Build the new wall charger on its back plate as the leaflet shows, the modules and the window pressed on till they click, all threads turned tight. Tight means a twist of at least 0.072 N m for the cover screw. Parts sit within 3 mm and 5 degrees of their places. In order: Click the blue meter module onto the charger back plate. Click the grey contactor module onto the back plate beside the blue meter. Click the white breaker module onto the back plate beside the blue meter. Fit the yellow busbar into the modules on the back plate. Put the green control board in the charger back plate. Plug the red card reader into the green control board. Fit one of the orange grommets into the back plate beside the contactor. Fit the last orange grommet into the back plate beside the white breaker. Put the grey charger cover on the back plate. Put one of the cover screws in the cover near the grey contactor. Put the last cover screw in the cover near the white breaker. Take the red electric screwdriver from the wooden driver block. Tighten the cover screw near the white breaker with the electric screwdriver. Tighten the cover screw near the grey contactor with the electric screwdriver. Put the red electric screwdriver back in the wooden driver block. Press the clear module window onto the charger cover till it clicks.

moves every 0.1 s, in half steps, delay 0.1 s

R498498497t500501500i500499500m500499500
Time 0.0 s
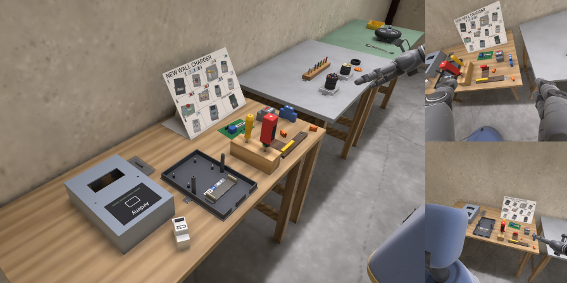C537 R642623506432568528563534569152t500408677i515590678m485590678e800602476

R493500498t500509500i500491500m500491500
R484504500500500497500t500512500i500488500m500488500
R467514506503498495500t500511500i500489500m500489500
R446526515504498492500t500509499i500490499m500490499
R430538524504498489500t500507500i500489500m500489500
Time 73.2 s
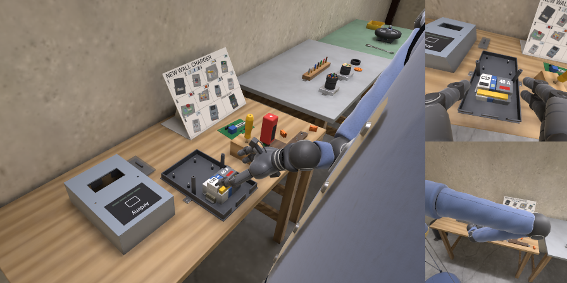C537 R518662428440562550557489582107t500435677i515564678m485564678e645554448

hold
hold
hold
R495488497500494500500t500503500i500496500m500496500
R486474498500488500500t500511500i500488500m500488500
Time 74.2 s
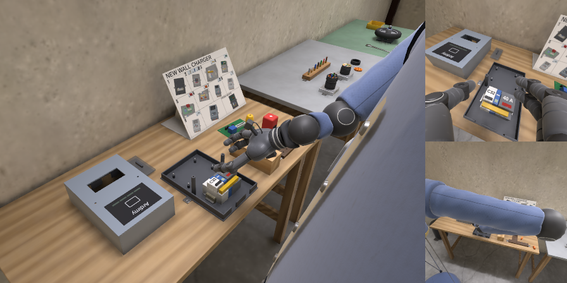C537 R509646429427562529530492595076t500447677i515546678m485545678e660536441

R462426530493446501500t500511500i500488500m500488500
R464434554492440499500t500511500i500495500m500495500
R468452579492436496500t500512500i500495500m500495500
R473470598494438492500t500501500i500498500m500498500
R477484613496440485500t500509498i500490498m500490498
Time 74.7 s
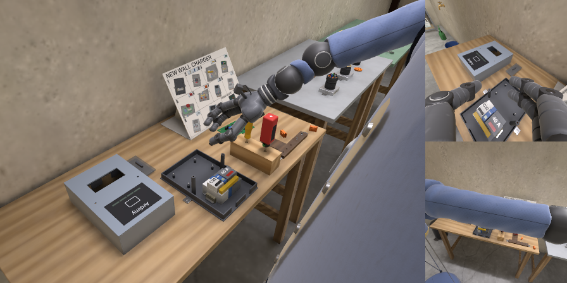C537 R500633444424564486480497598052t500460677i515535678m485535678e663530440

R477490623503442478500t500505500i500497500m500498500
R480492620511446471500t500512497i500493498m500493498e374512576
R483490618517448466500t500501501i500502501m500503501e351498579
R489488625526444462500t500500501
R490484630532442462500
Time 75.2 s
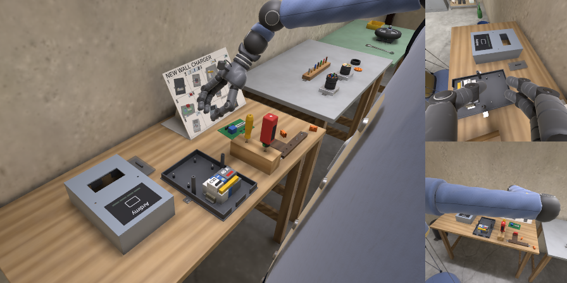C537 R497633474454581463436499577042t500467676i515531678m485531678e632532458

R496490621536446464500t500499500
R503492617538448467500e345464543
R509490615542448472500e370458529
R516492614543448477500e392458519
R521496611541446481500e417460512
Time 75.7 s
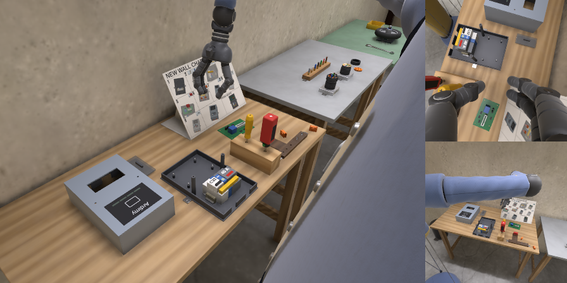C537 R499632503487596477410498544044t500466676i515532678m485533678e603526466

R525504603537444486500e437472507
R531528588529442492500e467494503
R534548565520440497500
R540576537512438499500
R542592518507436499500
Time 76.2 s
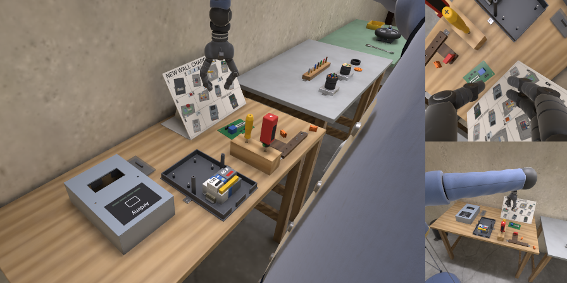C537 R507642527500600498401500489044t500466676i515532678m485533678e592522468

R548604503506436501500e510536500
R552604495504440502500e514534499
R555600492501444502500e508536501
R551594493501452502500
R538578496501464502500
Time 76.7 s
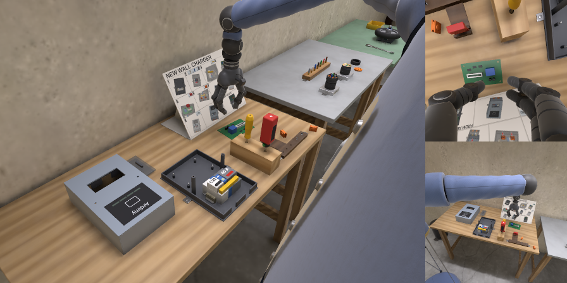C537 R520669527500600499420500440044t500466676i515532678m485533678e595530467

R526560495503476500500
R512534496
R505516496501496502500
R502504496
R502500496500500500500
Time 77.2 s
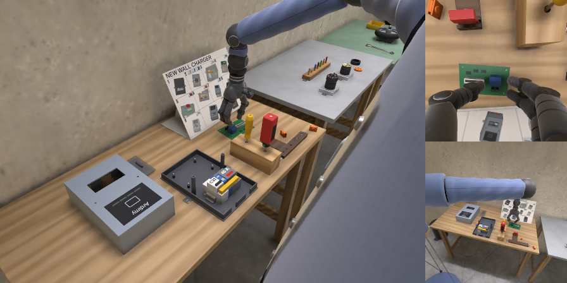C537 R524679527500600500427500432044t500466676i515532678m485533678e596534467

hold
hold
R497500500
R494508502
R494520505500502500500
R497528505
